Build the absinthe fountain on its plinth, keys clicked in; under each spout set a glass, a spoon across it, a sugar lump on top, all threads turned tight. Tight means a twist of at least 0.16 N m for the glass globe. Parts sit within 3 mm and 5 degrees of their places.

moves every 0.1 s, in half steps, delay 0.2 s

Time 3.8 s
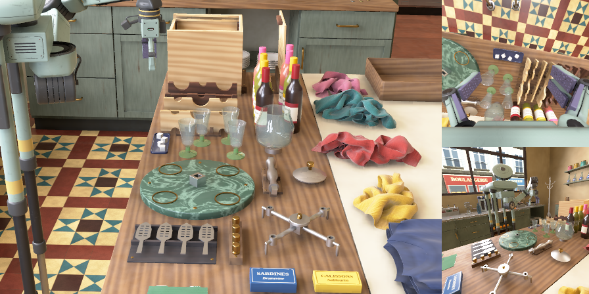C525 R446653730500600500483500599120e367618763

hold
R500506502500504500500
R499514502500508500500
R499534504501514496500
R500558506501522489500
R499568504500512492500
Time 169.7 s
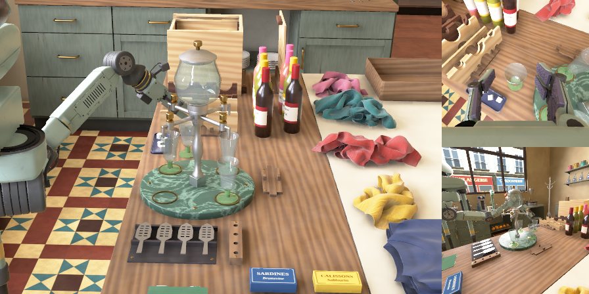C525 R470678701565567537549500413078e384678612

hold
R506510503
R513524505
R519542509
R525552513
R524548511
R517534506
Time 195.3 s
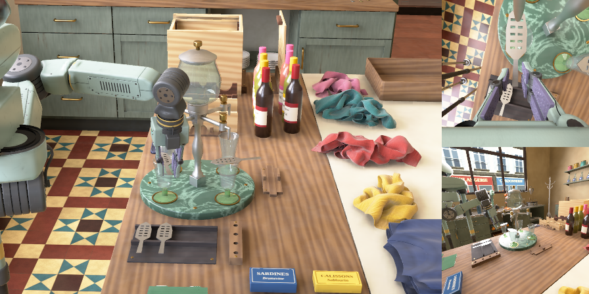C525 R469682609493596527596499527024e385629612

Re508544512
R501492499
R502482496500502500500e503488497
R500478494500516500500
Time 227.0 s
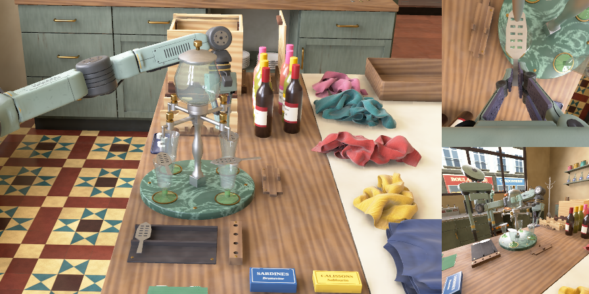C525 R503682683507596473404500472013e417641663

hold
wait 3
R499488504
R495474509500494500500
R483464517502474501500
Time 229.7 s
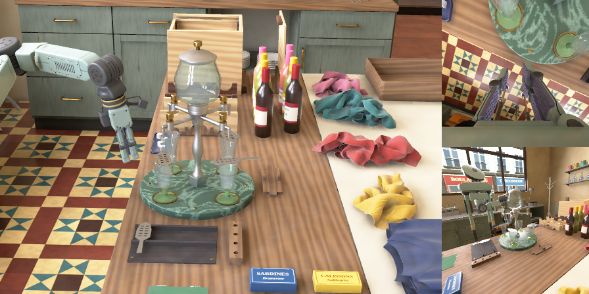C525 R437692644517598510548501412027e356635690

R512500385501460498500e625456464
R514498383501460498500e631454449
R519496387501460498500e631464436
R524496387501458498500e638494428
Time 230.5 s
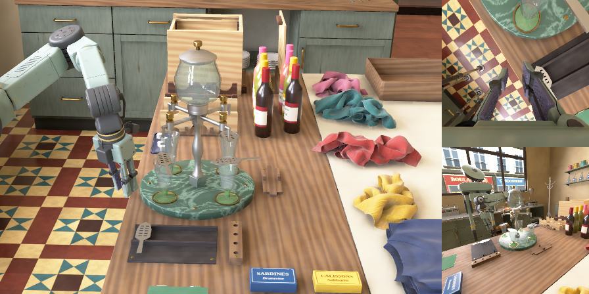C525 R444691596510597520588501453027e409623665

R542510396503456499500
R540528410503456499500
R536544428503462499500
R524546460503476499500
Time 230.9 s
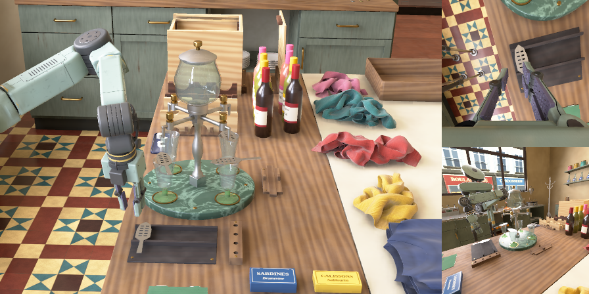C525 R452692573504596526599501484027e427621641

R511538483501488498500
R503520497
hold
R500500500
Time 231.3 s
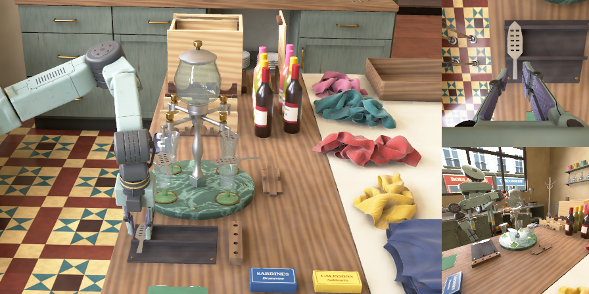C525 R456701566500596528600500500027e432625634

hold
hold
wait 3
R499510502
R499520504
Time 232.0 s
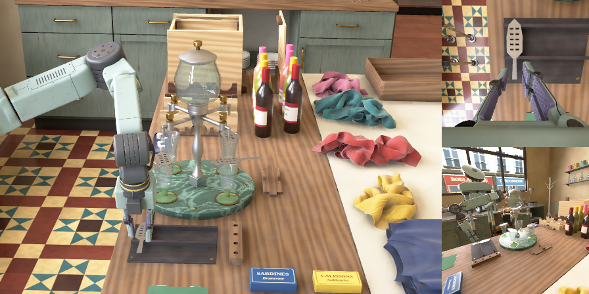C525 R456701566500596528600500499027e431625634

R497536503
R499544502498498499500e507528503
R499542502
R499528502500500500500
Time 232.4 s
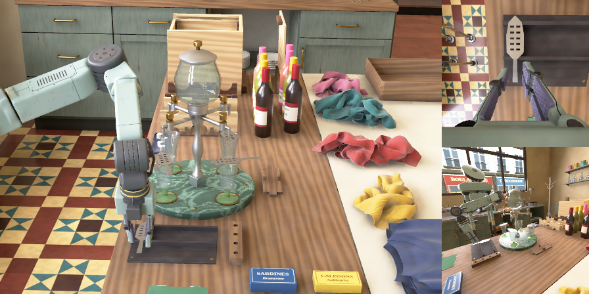C525 R456708566500596527600500500027e432628634

hold
R501504498
R501502498500500500473
hold
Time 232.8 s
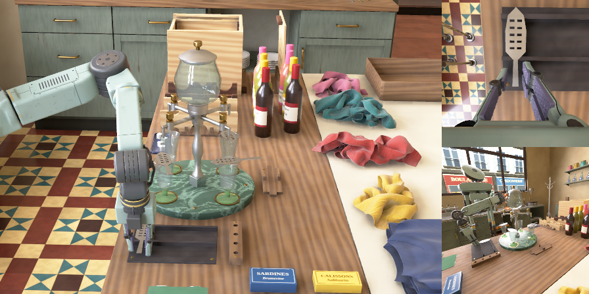C525 R456711566500596528600500500027e433630634

hold
hold
hold
hold
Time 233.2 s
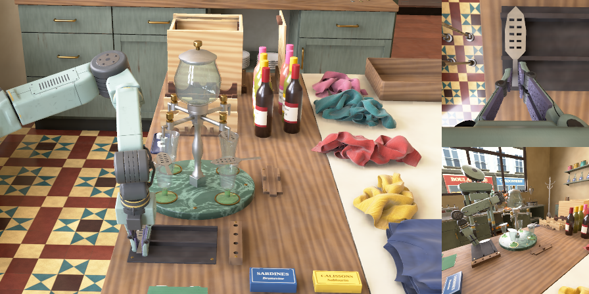C525 R456711566500596528600500500010e433630634

hold
hold
hold
hold
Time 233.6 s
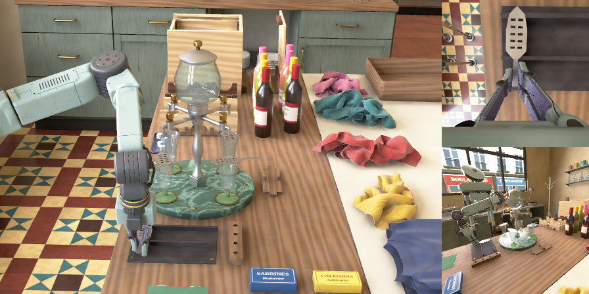C525 R456711566500596528600500500009e433630634

R499486502
R498470506500502500500
R490450522497508501500
R478438541496516500500
R465436564494524500500
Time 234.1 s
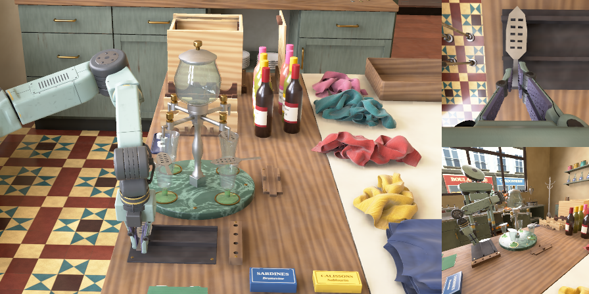C525 R455707567500596527600500499009e431627637

R455444579493530502500e429476597
R452454589495532502500e420488604
R452460593497532503500
R451464597497530503500
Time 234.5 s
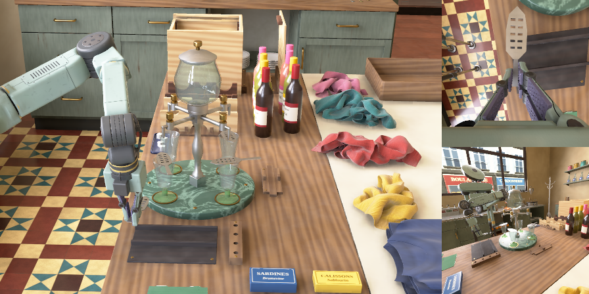C525 R448695581505598522598499480009e417622656

R452466597496528505500
R455466601497528503500
R462466599499526504500e386530575
R468466601501526503500
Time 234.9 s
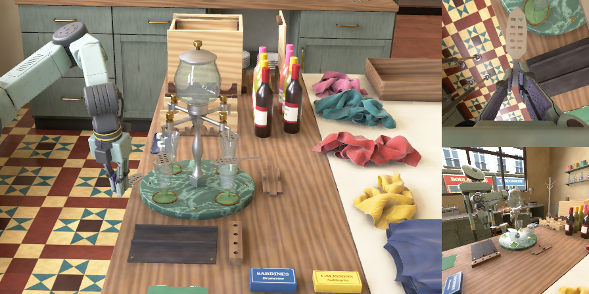C525 R438687601508598517591499459009e393623676

R474466603501526503500
R482466609502528501500e377516537
R493468609503530499500e380504523
R506470607506532496500
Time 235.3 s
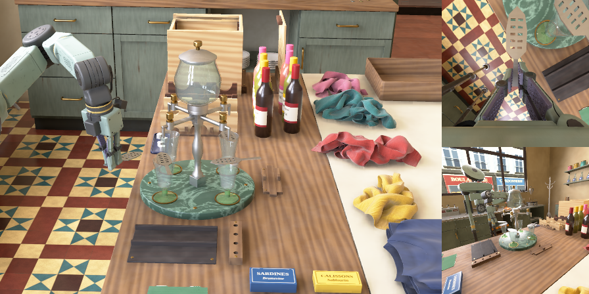C525 R431680622510598514582500442009e368629687

R518474605506534496500
R532482597506536496500e441506503
R542492587507538494500e457502501
R548502572507540492500e479520505
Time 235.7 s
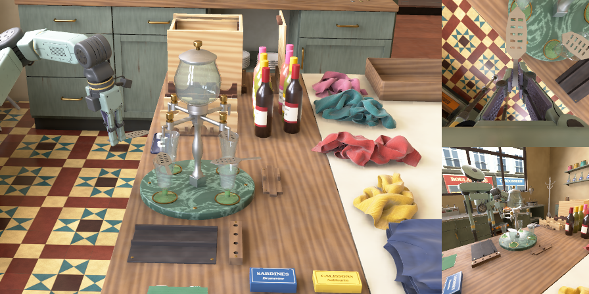C525 R433674645516598513566500425009e351632689

R553514558505540493500e498540510
R552524543502536494500e510536508
R546528530501534496500e512534507
R532524516501526496500
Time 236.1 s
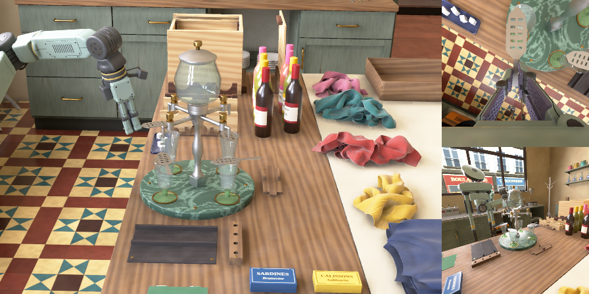C525 R443675659524597511543500410009e349638691

R521518508501516498500
R510510502
R504504500500502500500
R501500498
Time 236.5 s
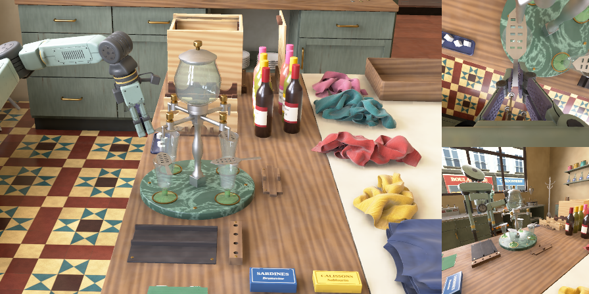C525 R449679663526596507528500404009e351642691

hold
hold
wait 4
R502504501
R502510501
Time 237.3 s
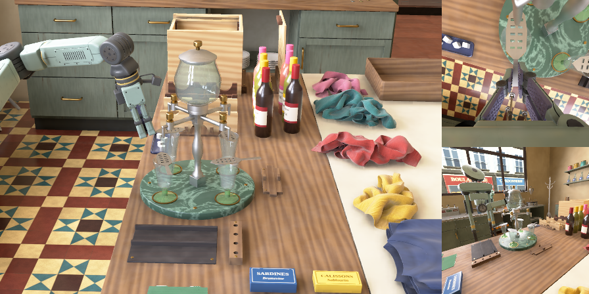C525 R449679662526596507528500404009e351642691

R502514501
R500514500
hold
hold
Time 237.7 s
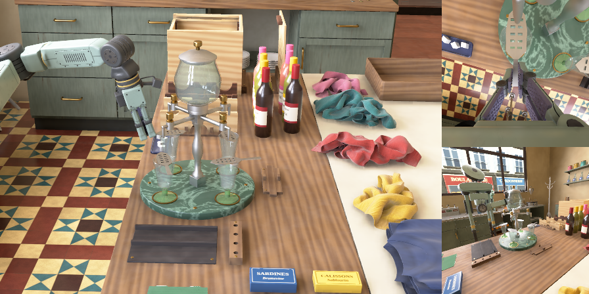C525 R449682663526596507527500404009e351643691

R500500500
hold
R500500500500500500515
hold
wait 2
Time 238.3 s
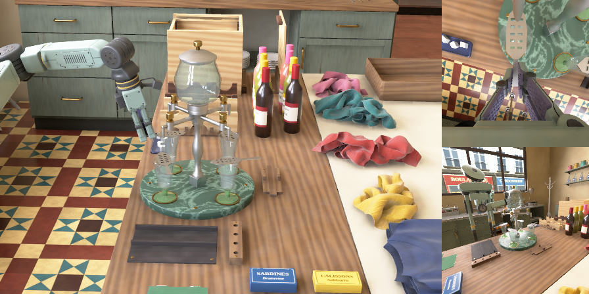C525 R449682663526596507528500404011e351643691

hold
hold
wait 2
R496488499501502498500
R493474502501508498500
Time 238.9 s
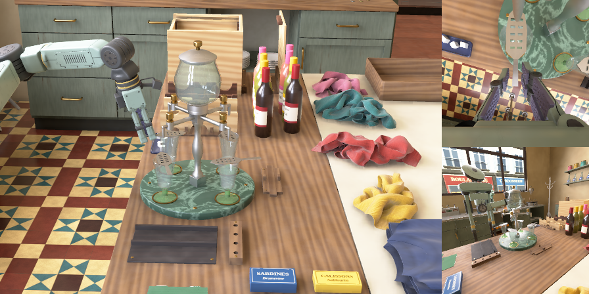C525 R449682662526596507528500404024e351643691

R492464516500526500500
R493466536500546500500
R498480568501558498500
R502500597501560498500
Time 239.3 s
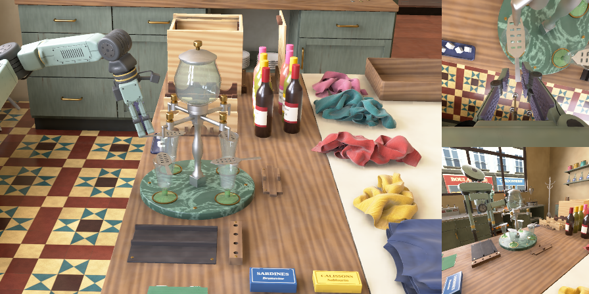C525 R448676666528596503510500401024e348643691

R504524608500556496500
R506540607498554495500
R507552601498550493500
R507558599498548493500
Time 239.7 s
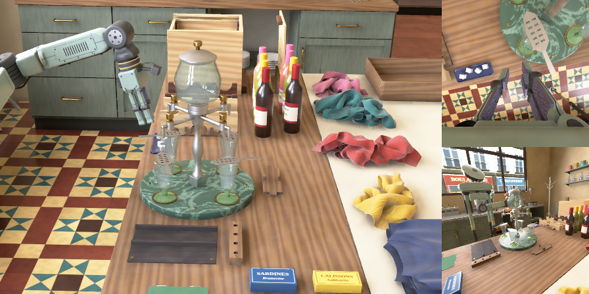C525 R448679687529595490469499405024e346652692

R507562599498548493500
R508564597498550493500
R510560587500550494500
R509556578500550496500
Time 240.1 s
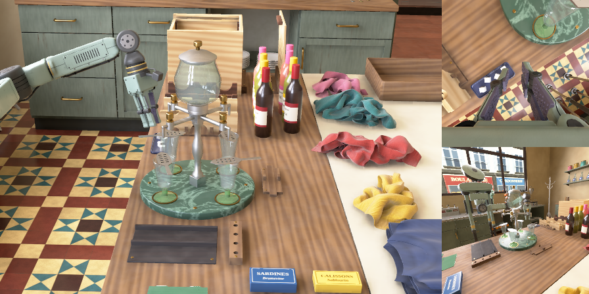C525 R450692707528593477438499422024e351660692

R507538550499540497500
R505524526499526497500
R503508508503512499500
hold
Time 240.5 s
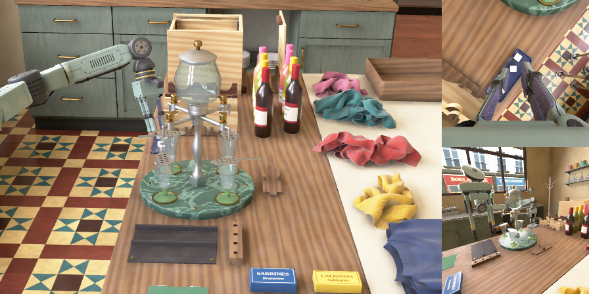C525 R451700719523592467418499442024e362661691

hold
R501500498500500500500
hold
hold
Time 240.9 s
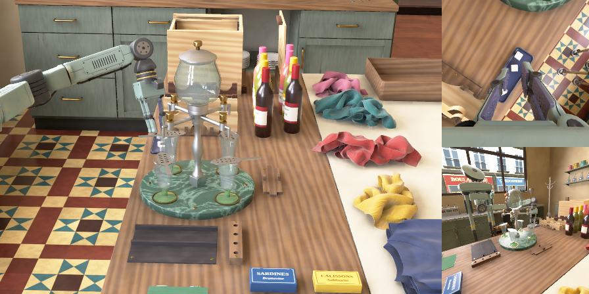C525 R451701719522592468417500444024e363661691

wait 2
R503506497
R507516492500498500500
R511530487500496500500
R512538485500494500500
R508536490
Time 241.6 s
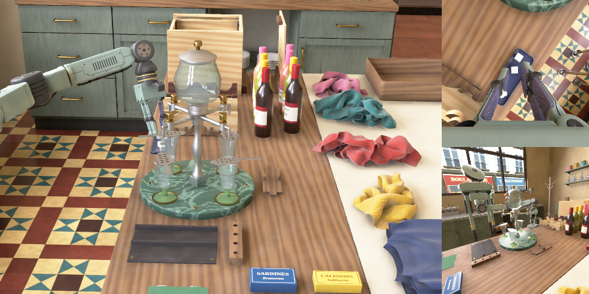C525 R452704718522592468418500443024e363663691

R504526495
R501512498
hold
hold
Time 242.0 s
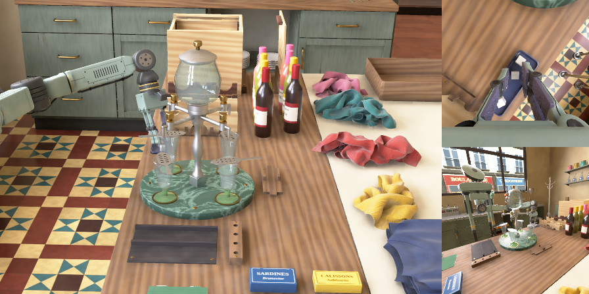C525 R454709716523592468419500441024e362666691

R500500500500500500489
hold
hold
hold
hold
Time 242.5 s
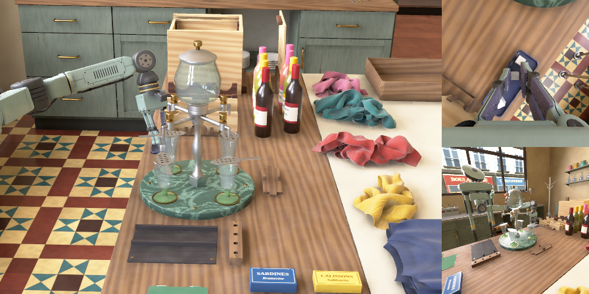C525 R454709716523592468419500441016e362666691

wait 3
R500488500
R503474499
R512452492499496497500
R524434481497492497500
R542426469497494497500
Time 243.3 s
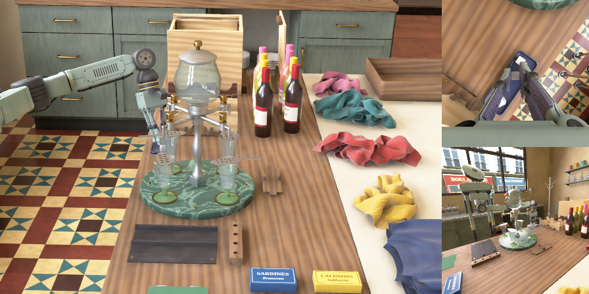C525 R454706716523592468419500441015e363664691

R555426457495496496500
R561432451494496498500
R564436445495496496500
R566444439495496496500
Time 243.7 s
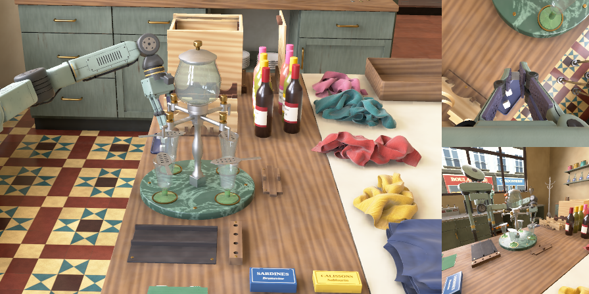C525 R463691709527590467422500437015e369657690

R568450434495496496500
R571458431495494496500
R571466431494492493500
R572472429492494493500
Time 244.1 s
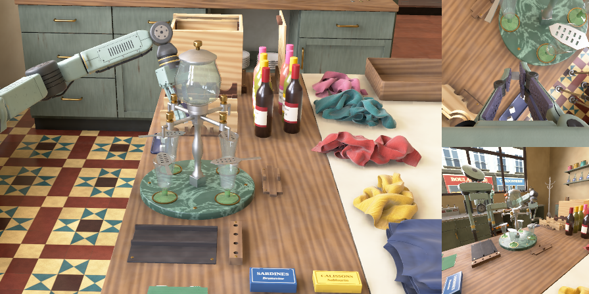C525 R477679696530589465424500435015e379652688

R572478429492494493500
R571488431492494493500
R561496442493494491500
R544502457492496493500
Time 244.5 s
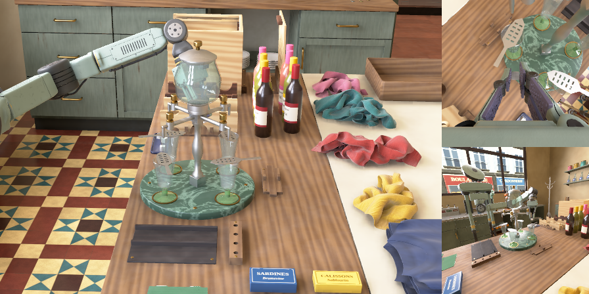C525 R493674680536585462427500432015e389651684

R528506472496498494500
R512504490
R504502495
hold
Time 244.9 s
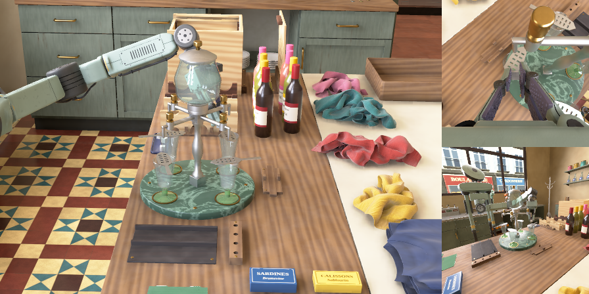C525 R501674672540582459429500430015e392653683

hold
hold
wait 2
R506502496
R511504489
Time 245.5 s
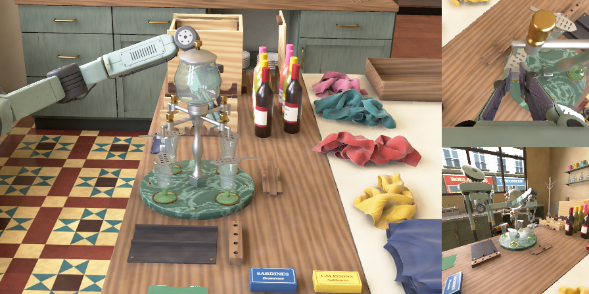C525 R501674672540582459429500430015e392653683

R518506481
R520506480498498499500
R519508484
R512510490500500500500
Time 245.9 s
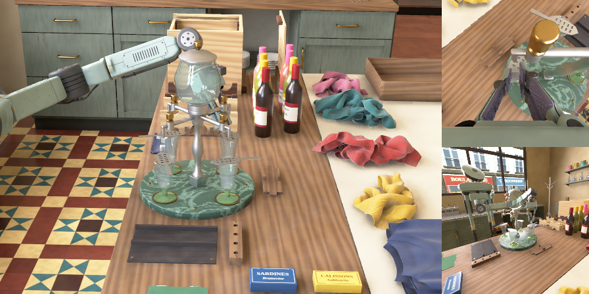C525 R504675669541582459429500430015e394653681

R504508495
hold
hold
R500500500
